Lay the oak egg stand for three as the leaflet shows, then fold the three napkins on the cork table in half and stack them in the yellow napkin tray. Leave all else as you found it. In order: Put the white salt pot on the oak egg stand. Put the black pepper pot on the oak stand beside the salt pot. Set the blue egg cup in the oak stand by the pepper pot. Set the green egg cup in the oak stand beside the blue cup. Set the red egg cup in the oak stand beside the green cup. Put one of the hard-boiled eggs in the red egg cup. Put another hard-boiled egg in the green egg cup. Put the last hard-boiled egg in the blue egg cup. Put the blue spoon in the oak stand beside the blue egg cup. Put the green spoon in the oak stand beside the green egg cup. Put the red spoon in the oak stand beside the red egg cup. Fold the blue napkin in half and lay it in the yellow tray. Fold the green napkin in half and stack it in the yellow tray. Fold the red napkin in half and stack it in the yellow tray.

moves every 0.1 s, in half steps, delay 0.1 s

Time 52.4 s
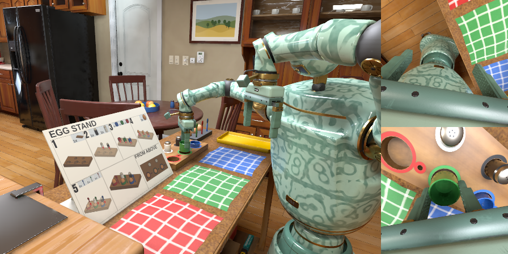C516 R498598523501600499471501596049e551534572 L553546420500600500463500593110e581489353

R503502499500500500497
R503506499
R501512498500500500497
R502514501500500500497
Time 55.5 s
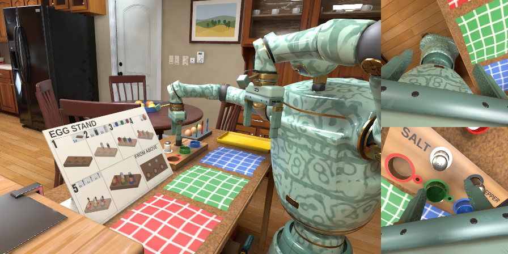C516 R485590529501600498463502593069e544542569 L553546420500600500463500593110e581489353

R411502533502484501500
R412504534501484503500
R424518529502486504500
R442536523503488502500
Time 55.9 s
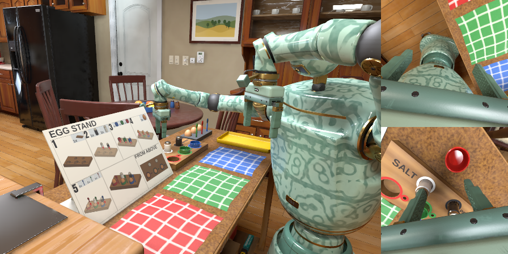C516 R466590536501600498453503588069e532553560 L552546420500600500463500593110e581489353

R465550512
R485556505
R496554502
R501544503501498503500
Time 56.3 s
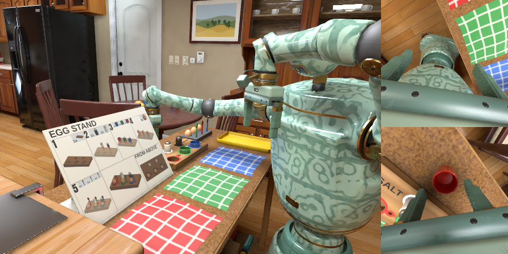C516 R458599539501600499448502585069e527559553 L552546420500600500463500593110e581489353

R500532500
R502522501
R502512501
hold
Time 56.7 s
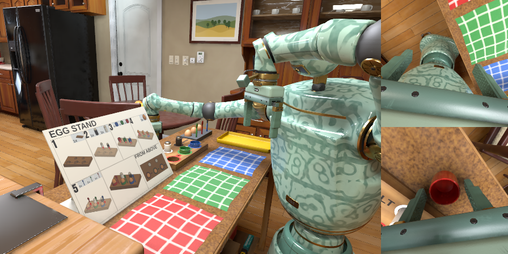C516 R458607539500600499447501585069e528562554 L553546420500600500463500593110e581489353

hold
hold
R501498498500500500497
R501500498500500500497
R500500500500500500497
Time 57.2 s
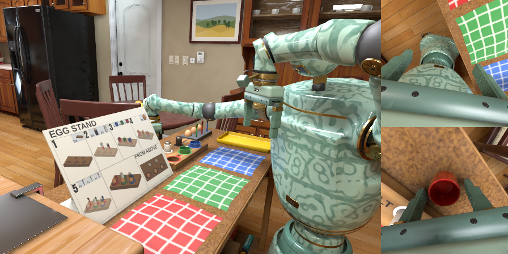C516 R458608539500600499447501585066e528562554 L553546420500600500463500593110e581489353

hold
R500498500500500500497
hold
R503498499500500500497
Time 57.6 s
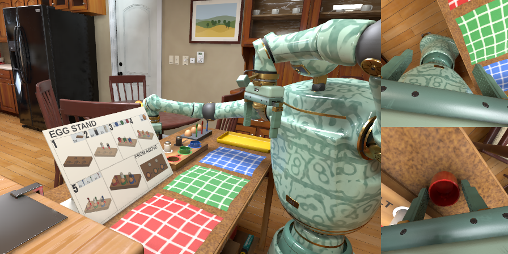C516 R458608539500600499447501585060e528562553 L553546420500600500463500593110e581489353

hold
R502498501500500500497
hold
R500498500500500500497
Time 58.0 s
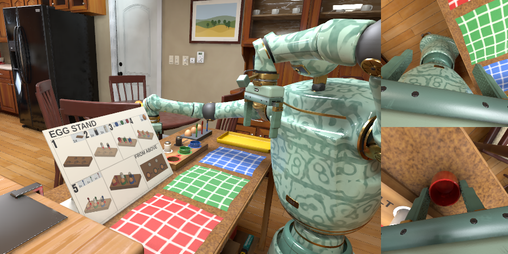C516 R458608539500600499447501585054e528562554 L553546420500600500463500593110e581489353

hold
R500500500500500500497
hold
R500500500500500500497
hold
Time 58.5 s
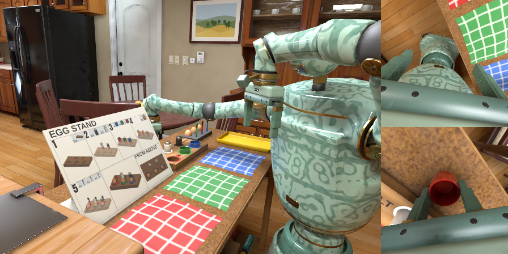C516 R458608539500600499447501585050e528562553 L553546420500600500463500593110e581489353

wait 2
R502482501
R502464501
R502448501
R501440498
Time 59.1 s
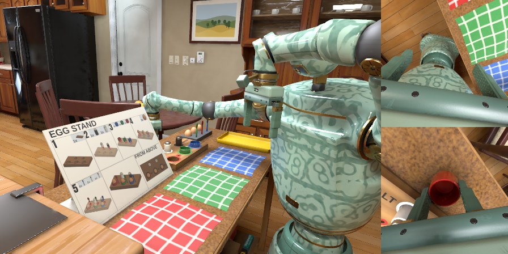C516 R458603539500600499447501585050e528561554 L552546420500600500463500593110e581489353

R502430497500502500500
R507426492
R521432473
R538446453
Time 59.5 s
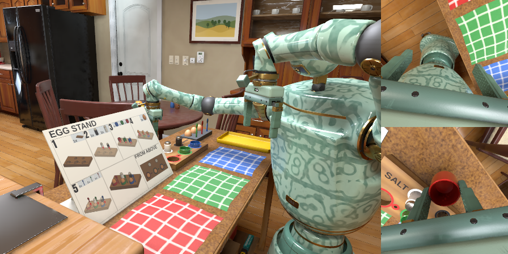C516 R460587536500600499448501585050e527554555 L552546420500600500463500593110e581489353

R551468435
R557488427
R560500424
R560502424
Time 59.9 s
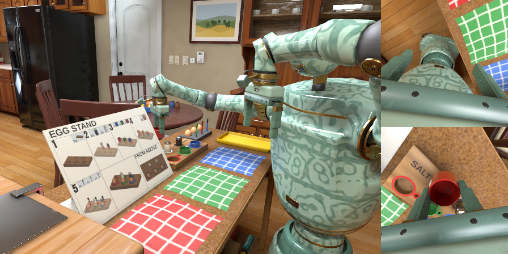C516 R471583522500600500448500585050e530550558 L553546420500600500463500593110e581489353

R559500425
R557502424
R553512431
R544524442
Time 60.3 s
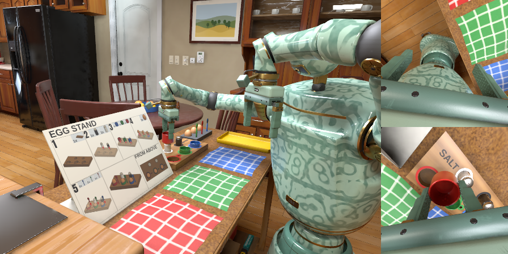C516 R481584509500600500448500585050e530550558 L553546420500600500463500593110e581489353

R531538460
R519546476
R509546489e506524501
R505540496498498499500e506524501
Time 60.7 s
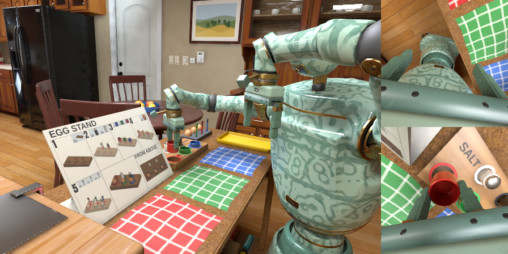C516 R486593502501600499448501585050e530554558 L553546420500600500463500593110e581489353

R503530499
R500520500
R500508500
hold
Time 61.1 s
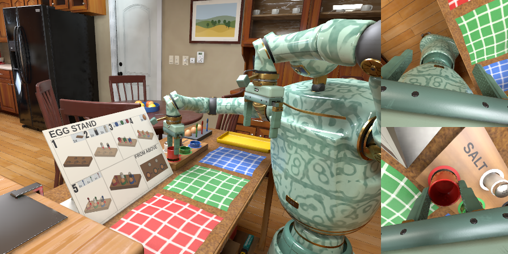C516 R486598502501600499447502585050e530556558 L553546420500600500463500593110e581490353

hold
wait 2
R503502499
R503504499
R503508499
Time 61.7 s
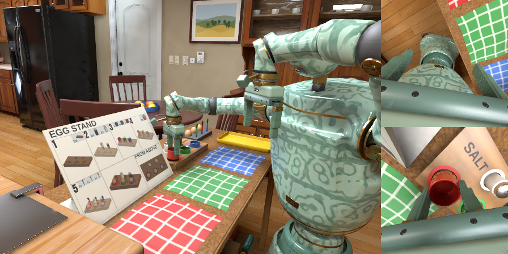C516 R487599502501600499447502585050e531556558 L553546420500600500463500593110e581490353

R502512501
R502514501
R502514501
R501514498
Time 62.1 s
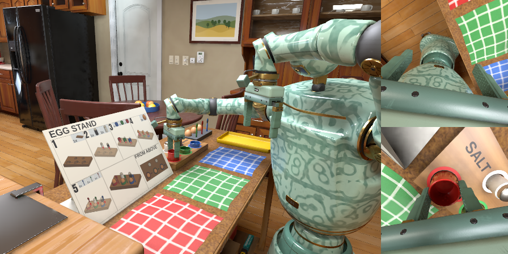C516 R487602502501600499447502585050e531557558 L553546420500600500463500593110e581490353

R501514498
R500514500
R502512501
R502508501
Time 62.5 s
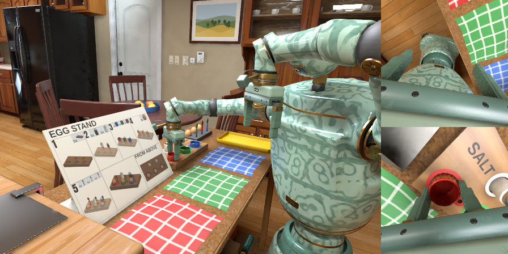C516 R487604502501600499447502585050e531558558 L553546420500600500463500593110e581490353

hold
hold
hold
R500500500500500500514
hold
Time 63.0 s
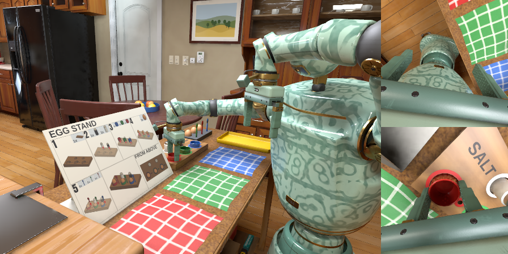C516 R487605502501600499447502585051e531558558 L553546420500600500463500593110e581490353

hold
hold
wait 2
R502482501
R503462502
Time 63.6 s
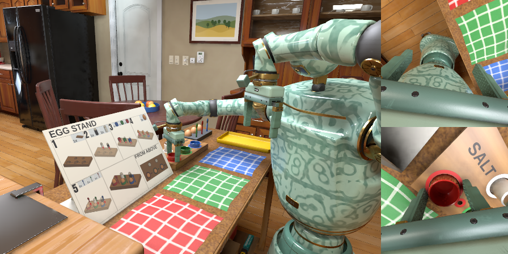C516 R487605502501600499447502585064e531559558 L553546420500600500463500593110e581490353

R503446502
R504440505
R504438521500502500500
R507440544500504500500
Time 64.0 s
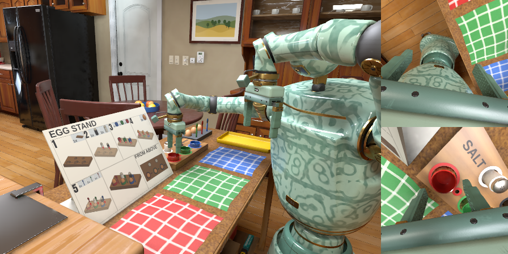C516 R487592504501600499448501585064e531553559 L552546420500600500463500593110e581490353

R511458567500506500500
R513478587500508500497
R513492599500508500500
R514496602500508500500
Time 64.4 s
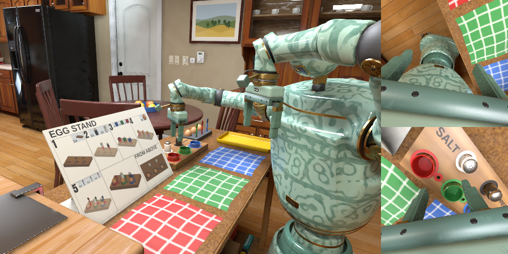C516 R489587517500600499451502587061e539546566 L553546420500600500463500593110e581490353

R515496600502508501500
R514496597502508501500
R514496597500510500500
R513496599500510500500
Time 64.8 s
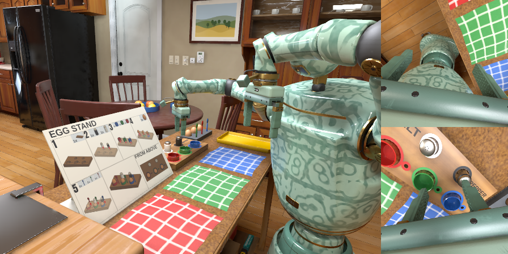C516 R492586538500600499456501590061e554534573 L553546420500600500463500593110e581490353

R513496599500508500500
R514496597502508501497
R514496597502508501497e534486506
R514496597503508499500e529494506
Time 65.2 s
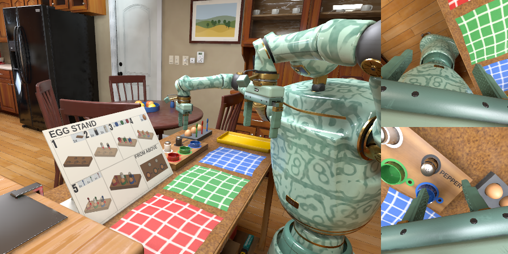C516 R494586558499600499462501593061e564526575 L553546420500600500463500593110e581490353

R514496597501508498500e521496503
R515498595500508500500e520496502
R516500591502508501500e515500502
R514506583502508501500
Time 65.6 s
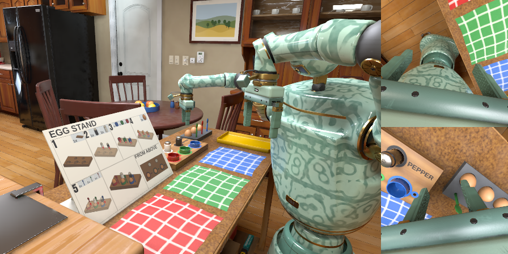C516 R497585580499600499468501595058e570525576 L553546420500600500463500593110e581489353

R512522565502506501500
R512536547
R510540527
R508538514
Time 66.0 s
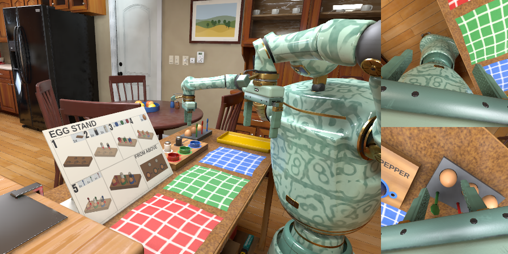C516 R499591591499600499471501596058e570526576 L553546420500600500463500593110e581490353

R505532508
R504524505
R503512502
hold
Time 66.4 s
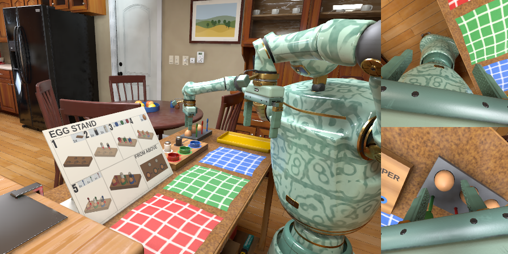C516 R500597592499600499471500596058e570528577 L553546420500600500463500593110e581490353

hold
hold
R500512500500500500497
R500524500500500500497
R500532500500500500497
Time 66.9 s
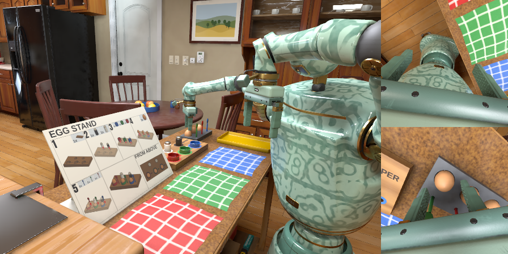C516 R500598592499600499471500596055e570528577 L553546420500600500463500593110e581490353

R503530499
R503524499
R501518498
R500510500
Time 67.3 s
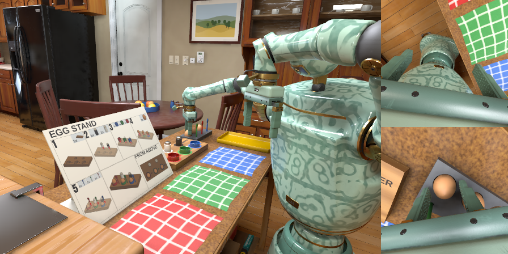C516 R500604592499600499471500596052e569529577 L553546420500600500463500593110e581490353

hold
hold
hold
R500498500500500500497
hold
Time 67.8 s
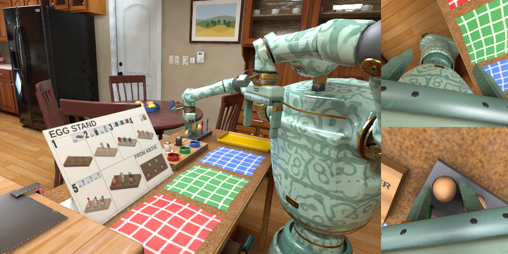C516 R500605592499600499471500596052e568529577 L553546420500600500463500593110e581490353

R503498499500500500497
hold
R502500501500500500497
R500500500
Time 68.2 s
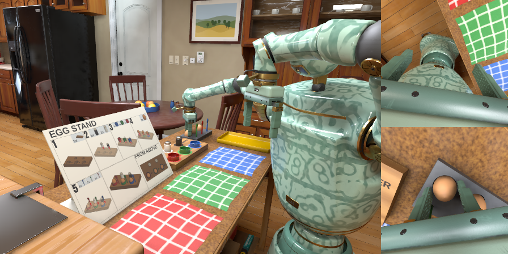C516 R500605592499600499471500596046e568529577 L553546420500600500463500593110e581490353

R500500500500500500497
hold
R500498500500500500497
hold
hold
